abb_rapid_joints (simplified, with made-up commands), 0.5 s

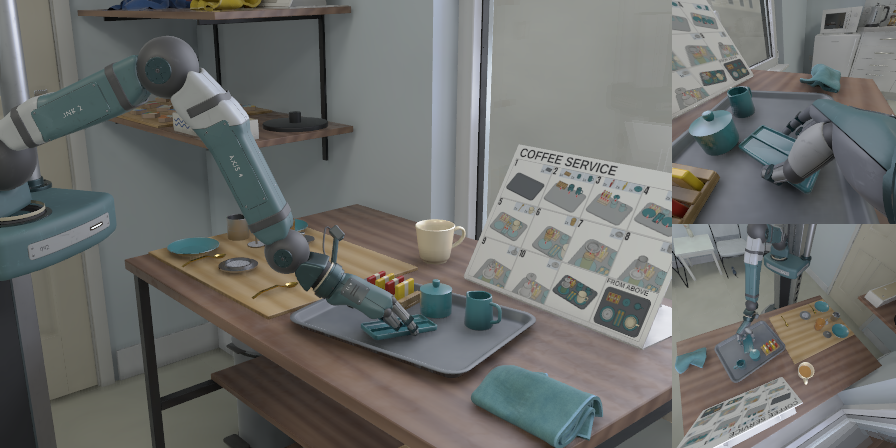R joints -15 58 97 -29 57, 701 210 21, 30 61 -73, 89 -46 -1, 38, tips 16 11 124, 15 83 125, 6 45 63. Torso joints 623. Base. Camera 1081 -980 586, -37 88 -29, 93 38 -2
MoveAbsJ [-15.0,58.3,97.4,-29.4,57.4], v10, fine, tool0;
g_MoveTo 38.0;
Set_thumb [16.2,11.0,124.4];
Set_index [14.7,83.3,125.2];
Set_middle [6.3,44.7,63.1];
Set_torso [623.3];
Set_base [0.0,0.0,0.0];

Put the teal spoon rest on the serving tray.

MoveAbsJ [-14.8,56.6,93.8,-16.5,44.4], v150, fine, tool0;
g_MoveTo 22.7;
Set_thumb [17.2,23.0,123.4];
Set_index [16.5,71.1,124.4];
Set_middle [6.3,44.8,63.1];
Set_base [-0.1,0.0,0.0];
